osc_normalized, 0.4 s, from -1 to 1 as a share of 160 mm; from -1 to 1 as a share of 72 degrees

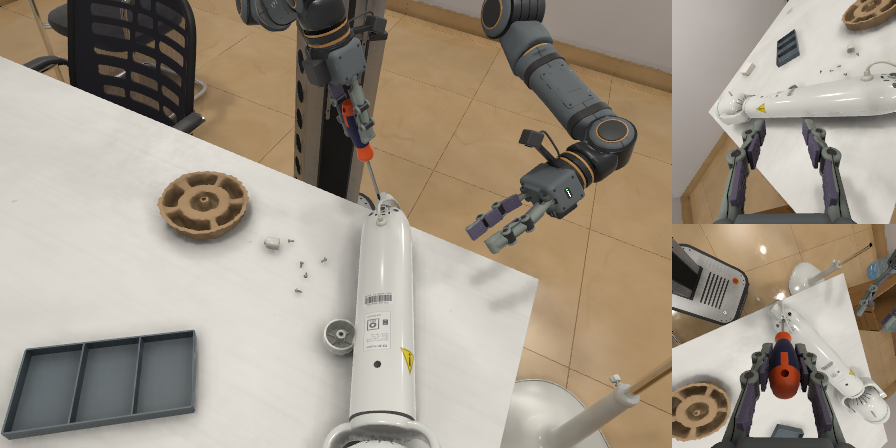R 362 -143 244, 19 33 -92, 90 31 30, 30. L 575 1 177, 17 -86 -48, -84 12 -52, 50. Camera 916 -405 683, -61 27 -74, 32 95 9

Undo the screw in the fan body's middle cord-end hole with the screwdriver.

[0.045, 0.030, -0.125, 0.013, 0.019, -0.046, 0.97, 0.000, 0.000, 0.000, 0.000, 0.000, 0.000, 0.06]
